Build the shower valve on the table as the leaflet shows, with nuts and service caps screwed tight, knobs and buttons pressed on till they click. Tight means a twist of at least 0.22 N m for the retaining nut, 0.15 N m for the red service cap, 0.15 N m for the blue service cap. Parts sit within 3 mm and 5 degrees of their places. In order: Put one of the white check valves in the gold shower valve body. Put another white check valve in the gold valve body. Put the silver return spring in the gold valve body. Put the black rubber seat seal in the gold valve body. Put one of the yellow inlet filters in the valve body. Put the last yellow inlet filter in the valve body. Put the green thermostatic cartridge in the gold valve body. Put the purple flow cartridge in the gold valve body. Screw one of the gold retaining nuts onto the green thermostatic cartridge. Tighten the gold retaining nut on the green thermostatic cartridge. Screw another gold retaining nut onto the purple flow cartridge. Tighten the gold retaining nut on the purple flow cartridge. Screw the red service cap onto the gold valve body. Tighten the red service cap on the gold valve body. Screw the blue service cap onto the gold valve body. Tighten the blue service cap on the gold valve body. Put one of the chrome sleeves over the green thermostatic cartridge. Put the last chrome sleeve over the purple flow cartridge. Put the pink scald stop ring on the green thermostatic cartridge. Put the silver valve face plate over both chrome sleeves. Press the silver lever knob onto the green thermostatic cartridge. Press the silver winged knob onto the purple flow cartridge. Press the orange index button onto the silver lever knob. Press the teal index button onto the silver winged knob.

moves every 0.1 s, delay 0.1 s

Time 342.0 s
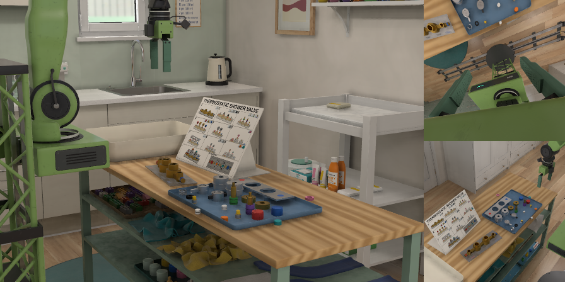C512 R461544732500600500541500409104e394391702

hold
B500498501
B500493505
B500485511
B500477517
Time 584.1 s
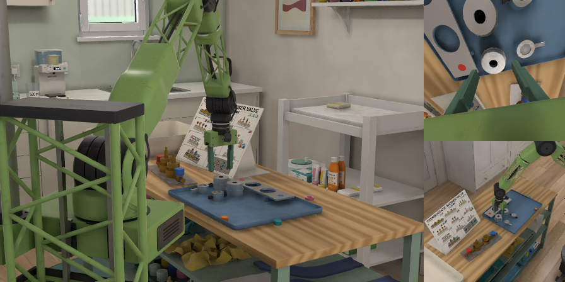C512 R507642793499600500415500448068e487486727

hold
hold
hold
hold
R500500500
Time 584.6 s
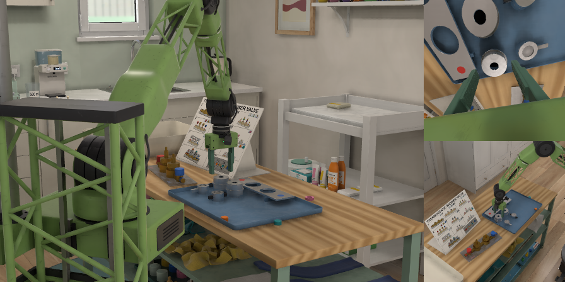C512 R508643793500600500415500448068e487487727

R500505500
R500512501
R500516501
R500516500
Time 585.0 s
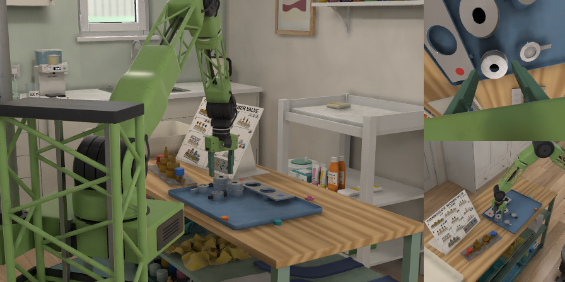C512 R508647793500600500415500448068e488490729

R500513500
R500510500
R500506500
hold
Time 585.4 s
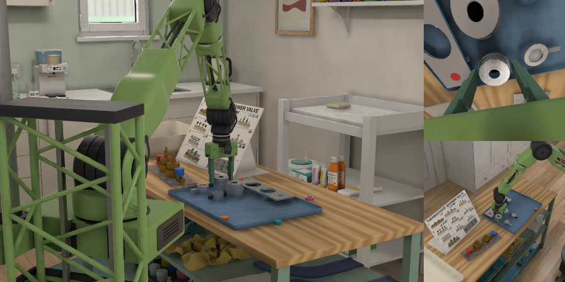C512 R508651793500600500415500448068e488493731

hold
R500500500500501500479
hold
hold
hold
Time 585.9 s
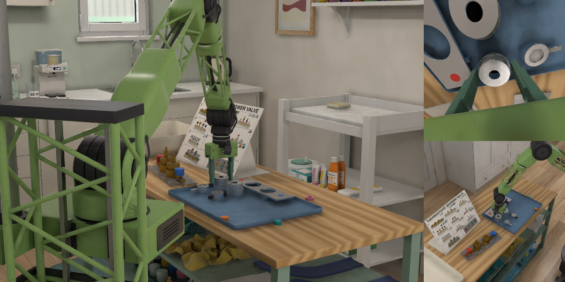C512 R508651793500600500414500449056e488493731

hold
hold
hold
hold
R499487501500498500500
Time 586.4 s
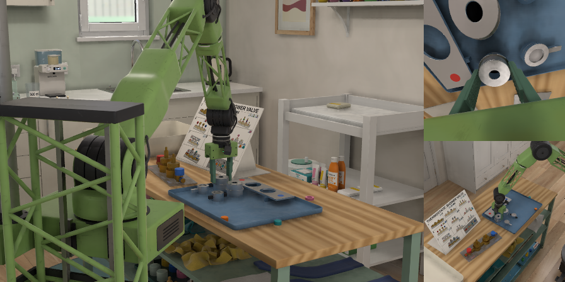C512 R508651793500600500414500449055e488493731

R496474505500495500500
R485466518500489500500
R473468532500483500500
R465472541500478499500
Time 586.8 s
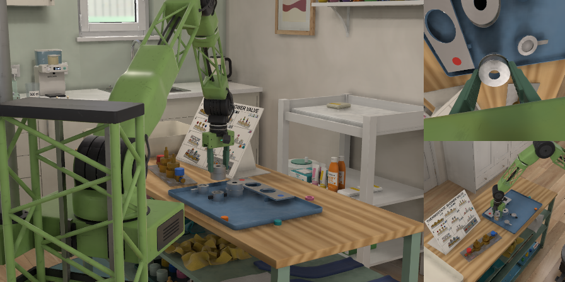C512 R501639801500600500423500436055e482487729

R463476544500476500500
R463480545500475500500
R462482546500474500500
R461481546500473500500
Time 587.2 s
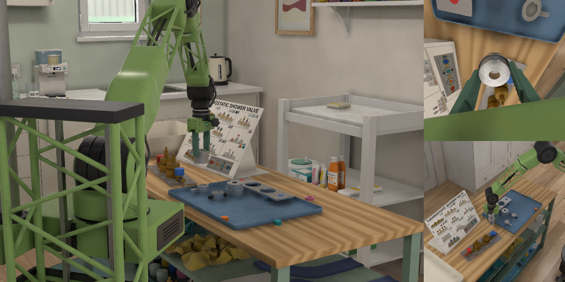C512 R485629820500600499453500412055e470490734

R462482546501473500500
R462483546501474501500
R462482545500475501500
R462485545500477500500
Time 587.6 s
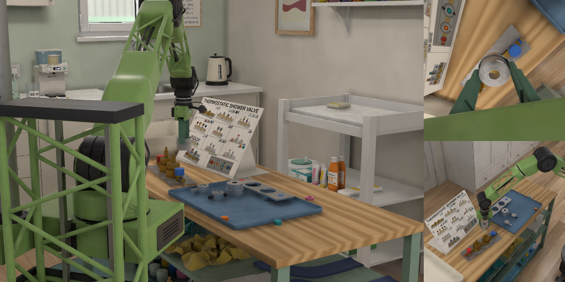C512 R468621840500600499490499400055e459499741

R463489543501479500500
R469499537501483500500
R476507529501487500500
R487514517500492500500
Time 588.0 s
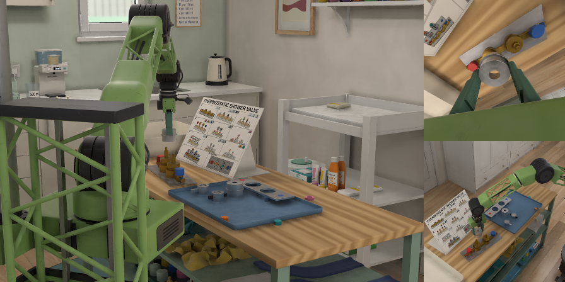C512 R455620856500600500517500401055e450512749

R495516506500496500500
R500510501
hold
R500500500
